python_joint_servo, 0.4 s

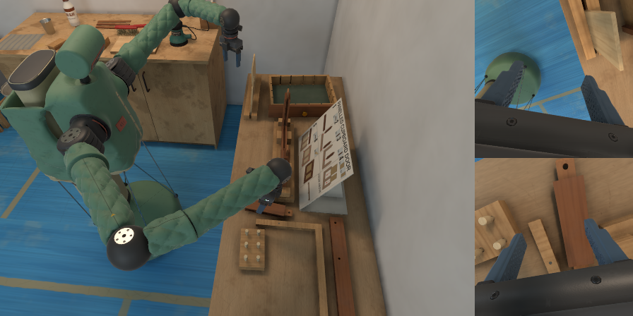R joints 103 57 -103 96 108 -95 51, 763 -377 108, -23 7 -97, 21 98 2, 74. L joints 118 64 -97 118 -71 100 -76, 628 326 281, 0 0 -100, 75 -66 0, 74. Torso joints 499. Base. Camera 721 -1030 1096, -4 66 -75, 100 3 -3
right.servo_j([1.801, 0.988, -1.798, 1.682, 1.890, -1.659, 0.885])
right.gripper.move(0.074)
left.servo_j([2.064, 1.112, -1.694, 2.064, -1.231, 1.743, -1.319])
left.gripper.move(0.074)
torso.move(0.499)
base.move(0.000, 0.000, 0.000)

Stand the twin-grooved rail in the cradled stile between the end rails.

right.servo_j([1.726, 0.860, -1.819, 1.500, 2.072, -1.785, 0.868])
left.servo_j([2.068, 1.114, -1.692, 2.068, -1.229, 1.745, -1.316])
torso.move(0.498)
base.move(0.000, 0.000, -0.001)
